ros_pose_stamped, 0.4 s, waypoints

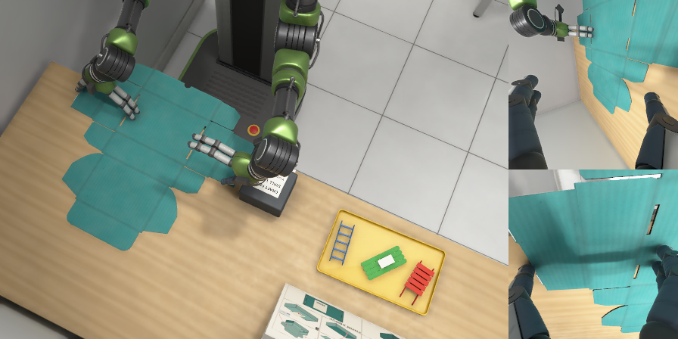R 484 -181 6, 14 3 -99, 0 100 3, 126, tips 0 -92 135, 12 90 136, -12 89 137. L 567 196 173, 7 -87 -50, 12 50 -86, 126, tips 0 84 140, 12 -83 141, -12 -83 141. Base. Camera 954 470 1489, -30 -12 -95, -43 90 2
right_pose: {position: {x: 0.4841, y: -0.1808, z: 0.0058}, orientation: {x: 0.002, y: 0.997, z: 0.015, w: 0.069}}
right_gripper: {position: 0.1261}
right_thumb: {thumb_x: 0.0000, thumb_y: -0.0917, thumb_z: 0.1347}
right_index: {index_x: 0.0115, index_y: 0.0902, index_z: 0.1362}
right_middle: {middle_x: -0.0115, middle_y: 0.0894, middle_z: 0.1367}
left_pose: {position: {x: 0.5665, y: 0.1964, z: 0.1727}, orientation: {x: 0.035, y: 0.864, z: -0.498, w: 0.061}}
left_gripper: {position: 0.1261}
left_thumb: {thumb_x: 0.0000, thumb_y: 0.0841, thumb_z: 0.1404}
left_index: {index_x: 0.0115, index_y: -0.0829, index_z: 0.1415}
left_middle: {middle_x: -0.0115, middle_y: -0.0829, middle_z: 0.1415}
base: {forward: 0.0000, left: 0.0000, turn_left: 0.000}

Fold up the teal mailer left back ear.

right_pose: {position: {x: 0.4807, y: -0.1737, z: 0.0054}, orientation: {x: 0.001, y: 0.997, z: 0.017, w: 0.072}}
right_thumb: {thumb_x: 0.0000, thumb_y: -0.0896, thumb_z: 0.1360}
right_index: {index_x: 0.0115, index_y: 0.0912, index_z: 0.1352}
right_middle: {middle_x: -0.0115, middle_y: 0.0924, middle_z: 0.1347}
left_pose: {position: {x: 0.5677, y: 0.1969, z: 0.1718}, orientation: {x: 0.034, y: 0.864, z: -0.498, w: 0.060}}
left_thumb: {thumb_x: 0.0000, thumb_y: 0.0843, thumb_z: 0.1400}
left_index: {index_x: 0.0115, index_y: -0.0830, index_z: 0.1412}
left_middle: {middle_x: -0.0115, middle_y: -0.0830, middle_z: 0.1412}
base: {forward: 0.0000, left: 0.0001, turn_left: 0.000}
